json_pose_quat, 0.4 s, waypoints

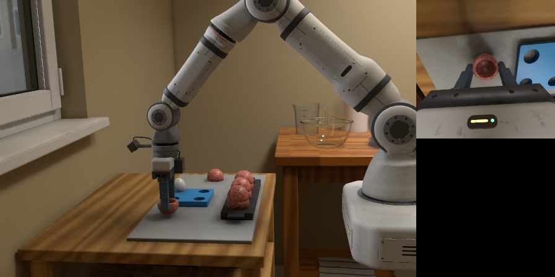R 608 -39 49, 1 0 -100, 1 -100 0, 52. Base. Camera 267 1190 440, 18 -97 -18, -98 -18 -4
{"arm": {"position": [0.608, -0.039, 0.049], "rotation": [0.000, 1.000, 0.007, 0.005], "gripper": 0.052}, "base": [0.000, 0.000, 0.000]}

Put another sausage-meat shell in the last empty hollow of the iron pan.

{"arm": {"position": [0.589, -0.065, 0.118], "rotation": [0.002, 1.000, 0.011, 0.004], "gripper": 0.051}}
